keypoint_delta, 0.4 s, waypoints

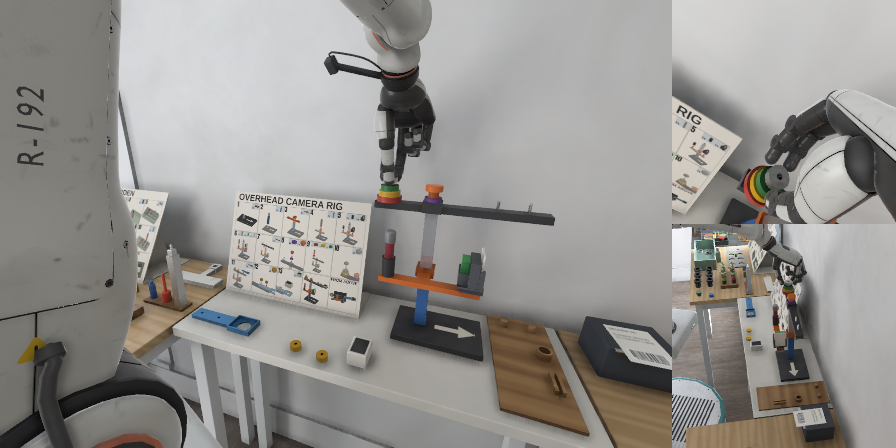R 121 101 663, 0 100 1, 37 -1 93, 30, tips 18 38 177, 40 87 178, 10 93 177, -14 59 88, -31 57 80. Camera 481, 0 31 95, 100 -1 0

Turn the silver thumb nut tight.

R499499501512500523492501473t501519497i497486498m504489497r500500500l500500500
